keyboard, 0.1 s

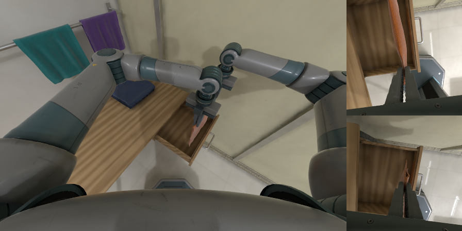R 228 494 461, 0 100 0, 82 0 -57, 5. L 118 495 302, 0 100 -1, 82 -1 -58, 6. Base. Head 0 54. Camera 1484, 0 82 58, 100 0 0

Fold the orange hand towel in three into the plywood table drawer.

R> d3 f8 s2 x5 L> d3 f7 s1 j1 z2
